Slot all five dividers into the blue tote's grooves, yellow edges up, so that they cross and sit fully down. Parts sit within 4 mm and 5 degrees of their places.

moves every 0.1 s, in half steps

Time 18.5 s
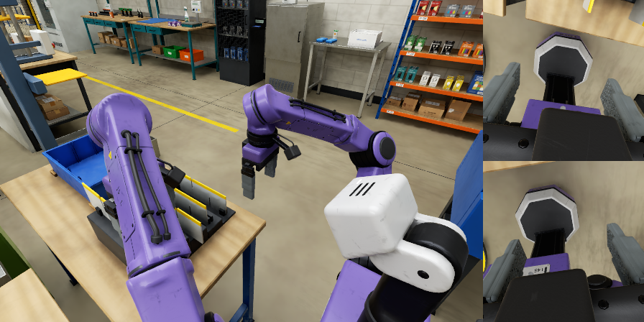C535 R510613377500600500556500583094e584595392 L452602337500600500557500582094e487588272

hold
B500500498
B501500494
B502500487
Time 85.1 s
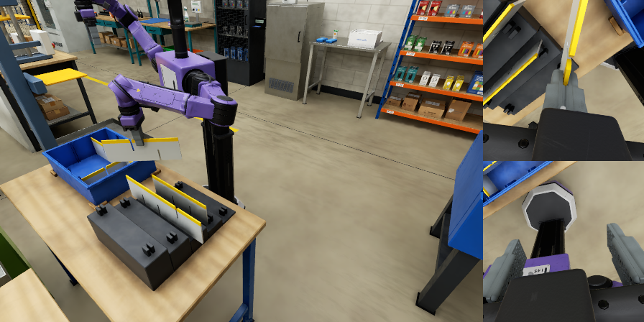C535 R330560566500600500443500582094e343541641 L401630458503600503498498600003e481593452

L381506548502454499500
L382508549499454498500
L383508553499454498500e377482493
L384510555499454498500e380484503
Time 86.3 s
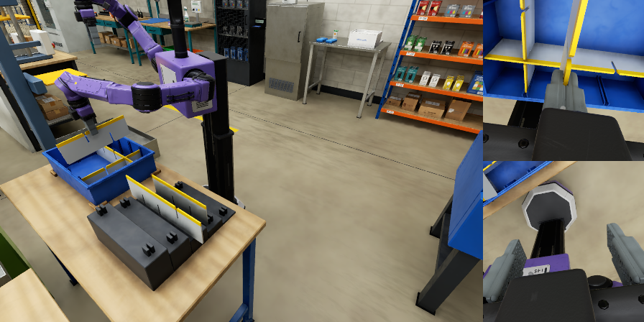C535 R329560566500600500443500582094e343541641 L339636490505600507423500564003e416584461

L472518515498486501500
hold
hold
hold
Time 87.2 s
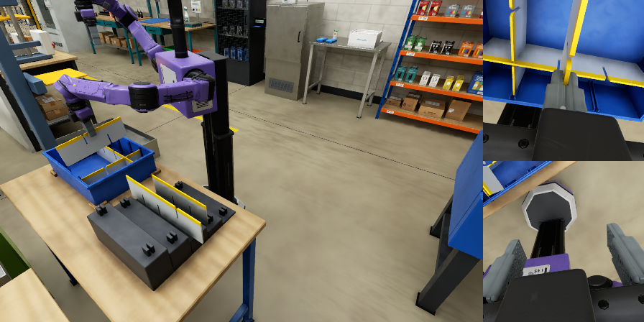C535 R330560566500600500443500582094e343541641 L335639492505600506420500559003e412585463

L501516497
L500518500e501516497
L500520500
L499522498498500501500
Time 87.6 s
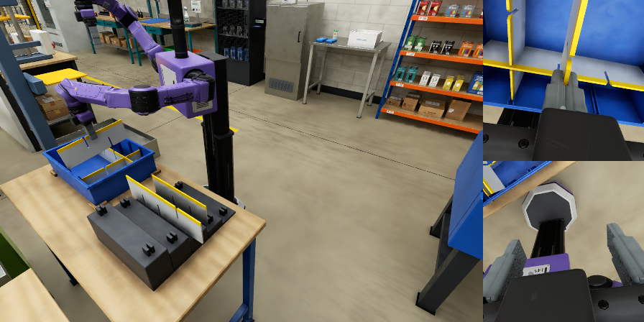C535 R330560566500600500443500582094e343542641 L335643492505600506420500559003e412587462

L497522495497500504500
L498522496497500504500
L500524500496500505500
L503532501493500504500
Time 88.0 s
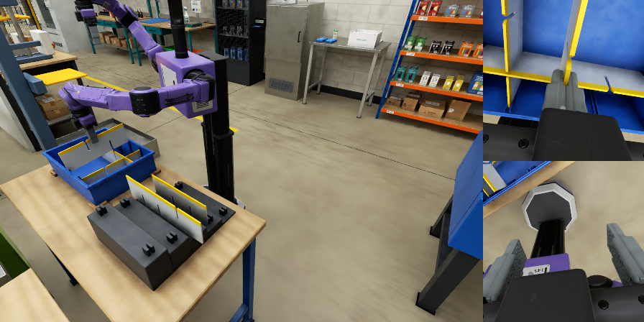C535 R330560566500600500443500582094e343542641 L335648492502600504420500560003e413589462

L504540503493500504500e504518495
L504550503496500505500e500528496
L502556504496500505500e502534495
Re498498501 L501562502
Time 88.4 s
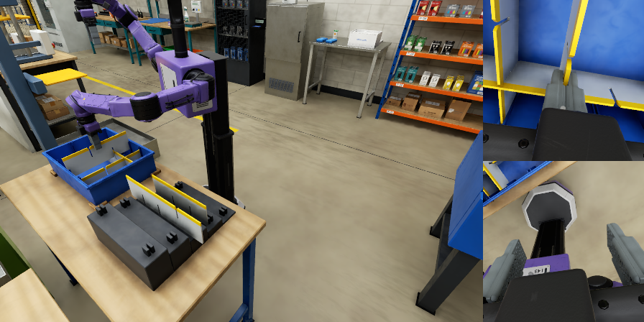C535 R330560566500600500443500582094e342541641 L335657492500600500420500560003e413593461

L501568502
L500568500
L500560500
L502548499
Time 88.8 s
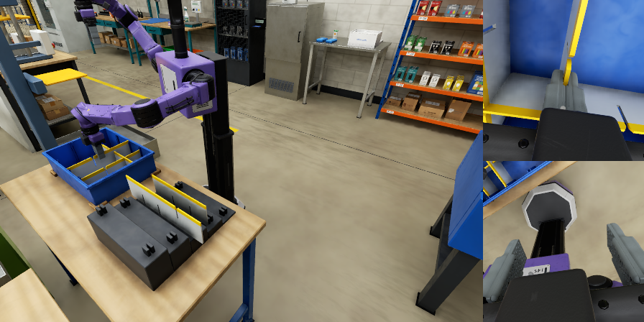C535 R330560566500600500443500582094e343541641 L335670492500600500420500560003e412600462

L503534501
hold
L500506500
hold
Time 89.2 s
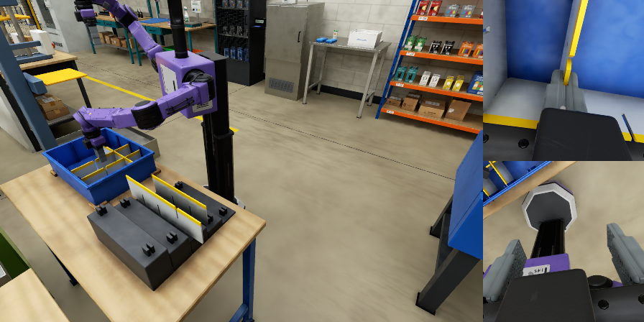C535 R330560566500600500443500582094e343541641 L335673492500600500420500560003e412602462

hold
hold
L501500502500500500533
hold
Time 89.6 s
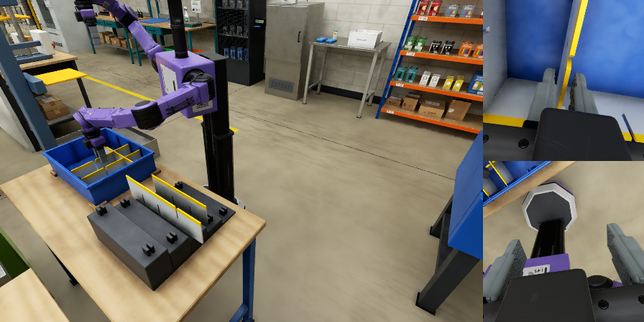C535 R330560566500600500443500582094e343541641 L335673492500600500420500560034e412602462

hold
hold
hold
hold
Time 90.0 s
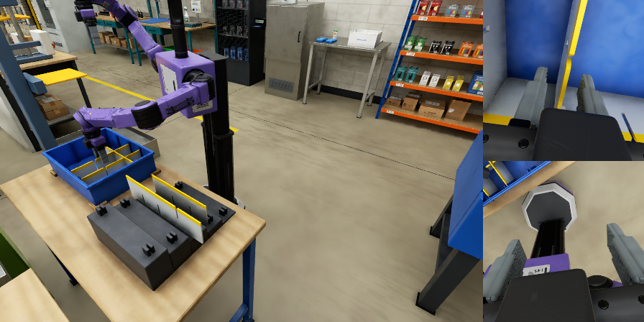C535 R330560566500600500443500582094e343541641 L335673492500600500420500560036e412602462

hold
L500488500
L500474500
L501450497
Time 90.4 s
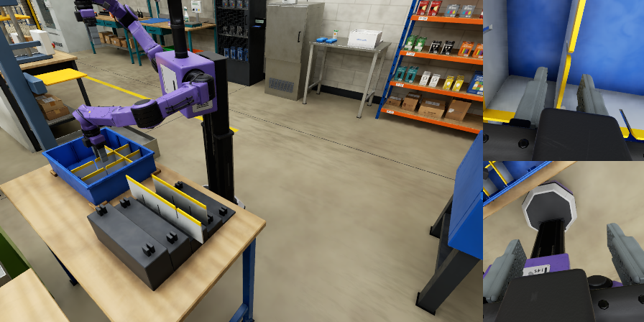C535 R330560566500600500443500582094e343541641 L335670492500600500420500560036e412600462

L504432495500498500500e510468493
L515420486500492500500e520466485
L531422473500484500500
L550438452500476500500
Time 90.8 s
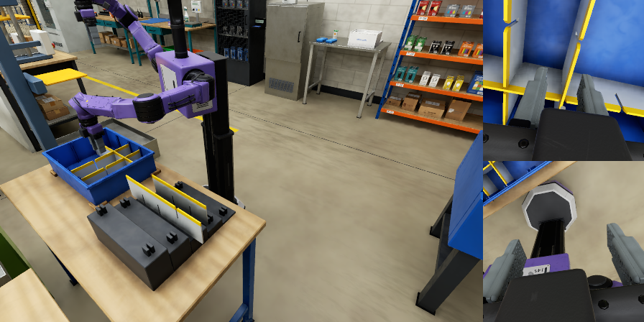C535 R330560566500600500443500582094e343541641 L339656489499600500416499554036e416594459

L565456438500468500500
L579472426501462497500e585482459
L587482420501458497500e594492461
L590486416501456497500e602494466
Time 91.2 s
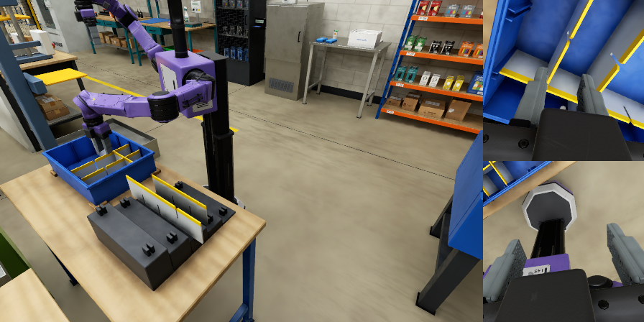C535 R330560566500600500443500582094e343541641 L354651475500600500405500532036e432589452

L590486416500456500500e605492473
L590484418500456500500e603496481
L590484418499456498500e602496488
L590486418501456497500e598504495
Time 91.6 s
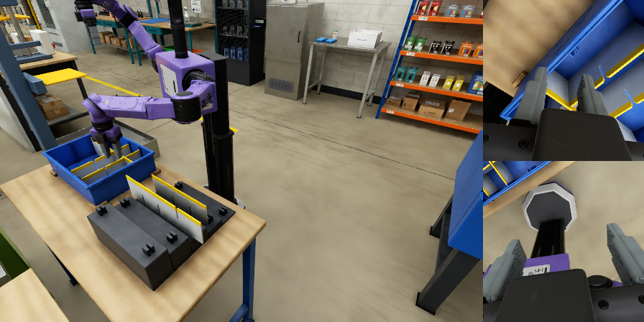C535 R330560566500600500443500582094e343542641 L369648462499600500400499508036e452588448

L590488416501456497500e597510500
L590490416501456497500
L590492416499456498500
L590494418499456498500
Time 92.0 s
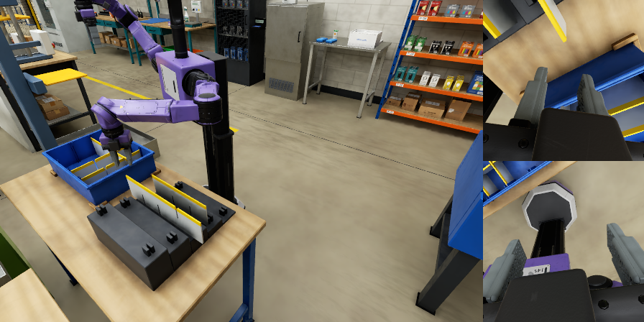C535 R330560566500600500443500582094e343542641 L385645447500600500402500480036e470590449

L590498418499456498500
L590500418499456498500
L590502416500456500500
L590502416500456500500
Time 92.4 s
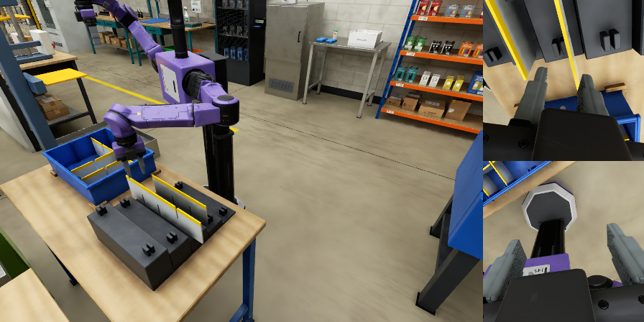C535 R330560566500600500443500582094e343542641 L402645432499600500412500453036e484594453

L588500417499456498500
L589500419499458498500
L584502423499460498500
L575506432499464498500
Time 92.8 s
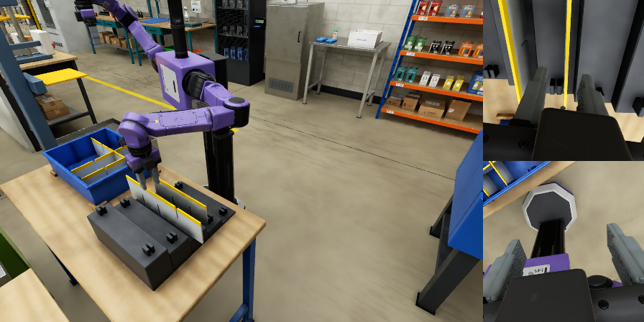C535 R330560566500600500443500582094e343542641 L421645415499600500430500428036e492597457

L559510445499470498500
L541512461499480498500
L524512477500488500500
hold
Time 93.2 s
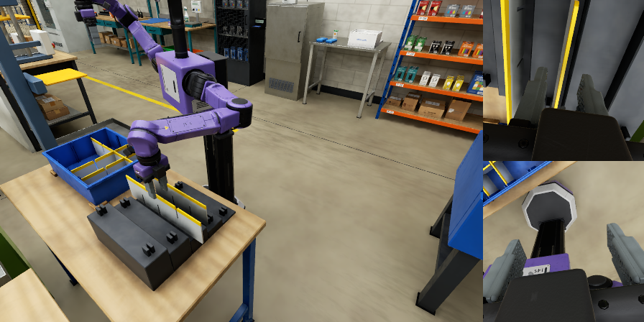C535 R330560566500600500443500582094e343542641 L428647408500600500440500420036e495598459

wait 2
L500500500
L500500500
L500508500
L500522500
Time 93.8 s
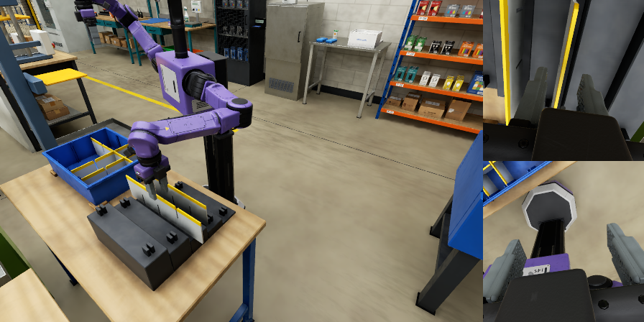C535 R330560566500600500443500582094e343541641 L429648408500600500440500420036e495599459

L503536501499500498500
L503544501
L500538500
L500528500
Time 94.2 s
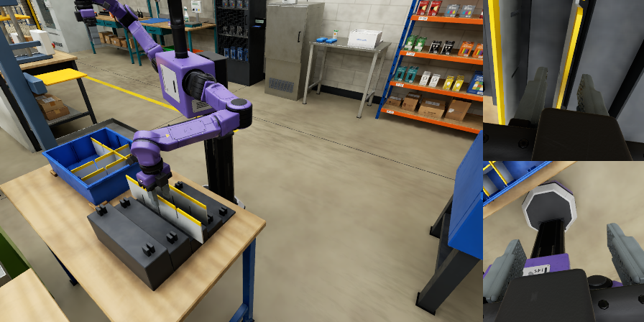C535 R330560566500600500443500582094e343541641 L429656408501600500440500420036e495599459

L500516500
hold
hold
L500500500
L500500500500500500464
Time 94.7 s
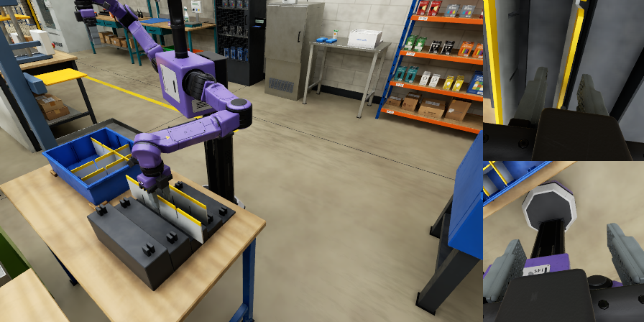C535 R330560566500600500443500582094e343541641 L429657408501600500440500420036e495599459

hold
hold
hold
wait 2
L500480500
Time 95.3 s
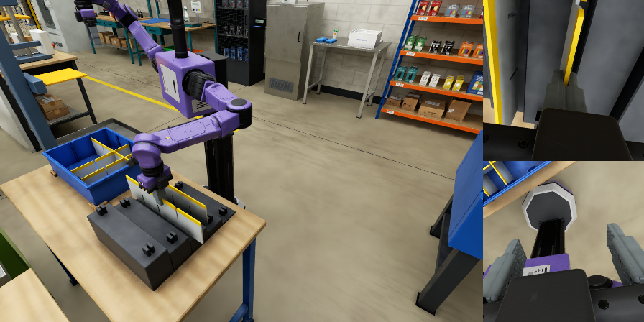C535 R330560566500600500443500582094e343542641 L429658408501600500440500420004e495599459

L498456501
L496420505498502501500
L491396509500508500500
L478394518500520500500
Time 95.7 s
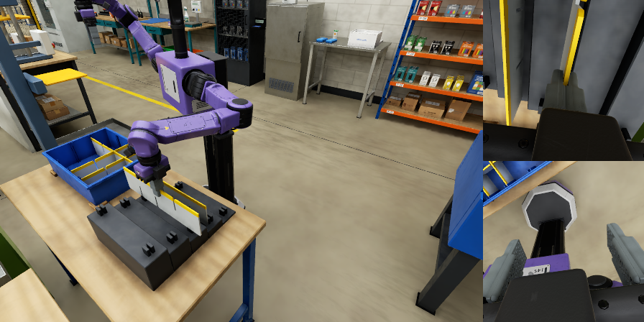C535 R330560566500600500443500582094e343541641 L428648408500600499439500420004e495598459

L464408527500530500500
L454436537500538500500
L449456542502542499500
L448470543502546499500
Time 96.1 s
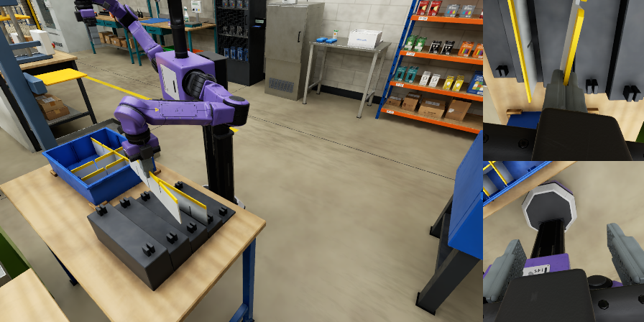C535 R330560566500600500443500582094e343541641 L420632414500600500423500437004e491595456

L448472543500546500500
L448478543500546500500
L448484543500544500500
L448492543500544500500
